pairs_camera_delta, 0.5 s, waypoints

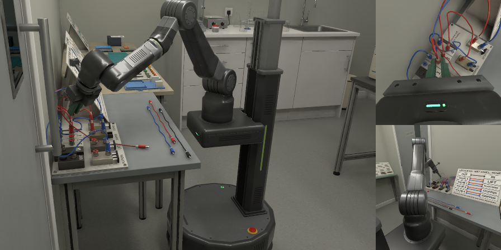R -387 -49 1248, -51 60 62, 58 -29 76, 11. Base. Camera 590, 4 -93 -38

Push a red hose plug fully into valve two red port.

position x=-11 y=+51 z=+22 rotation rx=+0.7 ry=+2.0 rz=+2.9 grip=-11 | base forward=+0 left=+0 turn_left=+0.0
